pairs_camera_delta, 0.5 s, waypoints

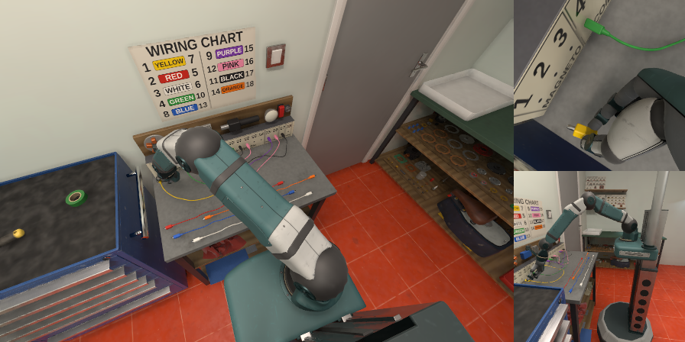R -425 42 912, -80 32 50, 57 17 80, 0, tips 16 37 124, 17 58 125, 6 45 63. Base. Camera 828, 0 -60 -80

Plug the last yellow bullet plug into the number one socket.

position x=-13 y=-11 z=+35 rotation rx=-2.0 ry=+2.9 rz=+5.0 grip=+1 thumb thumb_x=+2 thumb_y=+14 thumb_z=-5 index index_x=+1 index_y=-15 index_z=-6 middle middle_x=+0 middle_y=+0 middle_z=+0
